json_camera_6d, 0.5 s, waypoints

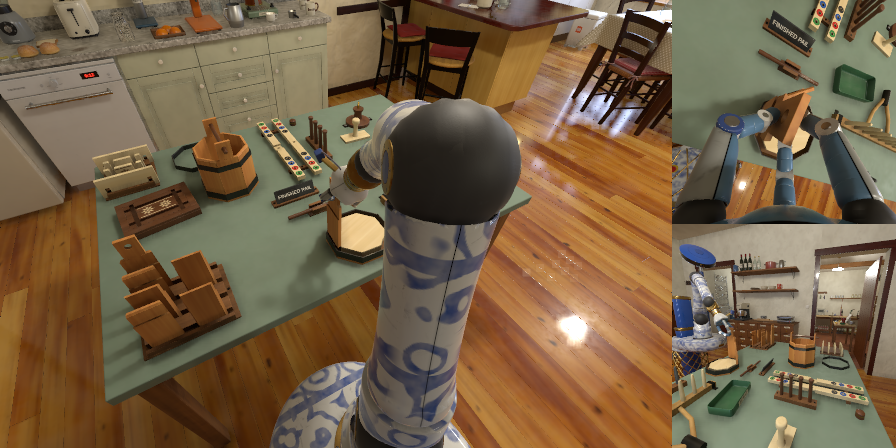R 3 -72 794, -27 15 95, 89 -33 30, 2, tips 0 -13 146, 4 5 145, -6 5 144. Base. Camera 729, 0 -69 -72
{"arm": {"position": [0.003, -0.072, 0.794], "rotation": [-0.361, -0.932, 0.044, 0.894, -0.332, 0.301], "gripper": 0.002, "thumb": [0.000, -0.013, 0.146], "index": [0.004, 0.005, 0.145], "middle": [-0.006, 0.005, 0.144]}, "base": [0.000, 0.000, 0.000]}

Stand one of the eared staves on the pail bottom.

{"arm": {"position": [0.002, -0.050, 0.816], "rotation": [-0.360, -0.932, 0.043, 0.894, -0.332, 0.300], "gripper": 0.032, "thumb": [0.000, 0.015, 0.127], "index": [-0.026, -0.016, 0.114], "middle": [0.022, -0.013, 0.117]}, "base": [0.000, 0.000, 0.000]}
